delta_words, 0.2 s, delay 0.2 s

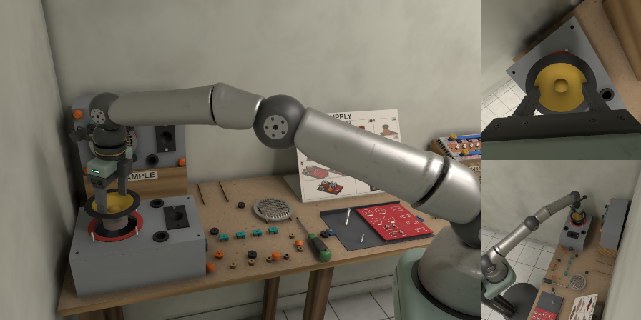R -285 474 714, -9 100 2, 25 0 97, 75. Base. Camera 670, 2 45 89, 100 -4 0

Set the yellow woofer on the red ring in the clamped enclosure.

R down 1 tipaway 0 open 4 B500500500
